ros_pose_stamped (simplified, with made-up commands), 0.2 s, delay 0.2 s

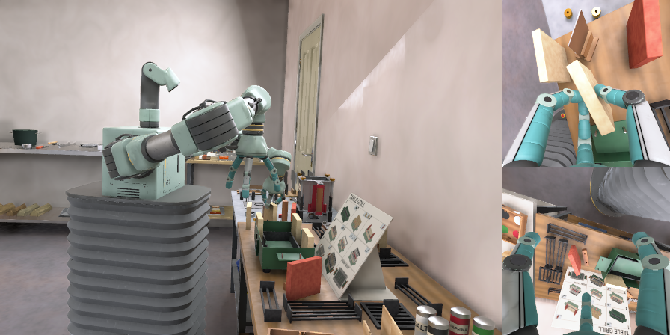R 384 -139 311, 0 0 -100, 0 100 0, 142, tips 0 -82 147, 71 41 147, -71 41 147. L 367 514 130, -21 45 -87, 91 41 0, 13, tips 0 22 146, 6 -9 142, -7 -8 142. Base. Camera 570 -1323 517, -15 98 -12, 99 16 4
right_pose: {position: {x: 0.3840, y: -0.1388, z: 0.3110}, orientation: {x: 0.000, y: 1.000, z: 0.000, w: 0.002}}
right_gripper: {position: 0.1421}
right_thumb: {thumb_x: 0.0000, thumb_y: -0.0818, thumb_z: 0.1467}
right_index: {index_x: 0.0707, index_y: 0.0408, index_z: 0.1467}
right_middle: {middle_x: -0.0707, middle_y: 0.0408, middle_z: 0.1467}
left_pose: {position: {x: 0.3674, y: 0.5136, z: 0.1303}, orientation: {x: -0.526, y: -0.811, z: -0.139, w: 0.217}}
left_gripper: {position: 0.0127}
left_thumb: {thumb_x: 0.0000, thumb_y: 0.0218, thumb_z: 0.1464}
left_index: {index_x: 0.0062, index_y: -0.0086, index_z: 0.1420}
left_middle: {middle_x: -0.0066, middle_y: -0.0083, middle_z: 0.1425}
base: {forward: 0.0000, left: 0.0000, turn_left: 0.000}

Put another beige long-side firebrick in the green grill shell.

right_pose: {position: {x: 0.3837, y: -0.1389, z: 0.3112}, orientation: {x: 0.000, y: 1.000, z: 0.001, w: 0.002}}
left_pose: {position: {x: 0.3714, y: 0.5048, z: 0.2263}, orientation: {x: -0.527, y: -0.810, z: -0.141, w: 0.217}}
left_gripper: {position: 0.0000}
left_thumb: {thumb_x: 0.0000, thumb_y: -0.0069, thumb_z: 0.1299}
left_index: {index_x: 0.0053, index_y: 0.0125, index_z: 0.1350}
left_middle: {middle_x: -0.0031, middle_y: 0.0127, middle_z: 0.1335}
